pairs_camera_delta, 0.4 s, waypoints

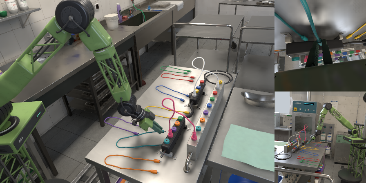R 129 209 1119, 73 60 32, 9 -54 83, 13. Base. Camera 829, -12 -84 -53

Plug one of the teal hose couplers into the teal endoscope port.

position x=-139 y=-14 z=-4 rotation rx=+5.0 ry=+2.2 rz=+14.7 grip=-13 | base forward=+0 left=+0 turn_left=+0.0
